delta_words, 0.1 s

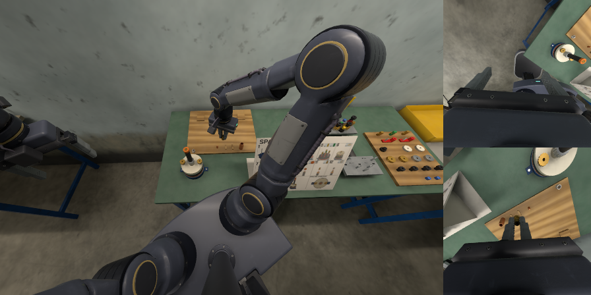R 7 555 395, 1 100 1, -92 0 39, 11. L -408 356 165, 0 100 0, 85 0 52, 110. Base. Head -32 59. Camera 765, 0 86 52, 100 0 0

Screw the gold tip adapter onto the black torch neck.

R left 34 up 13 near 16 tipnear 1 ccw 24 close 11 L right 0 tipaway 0 B500500500 E500500
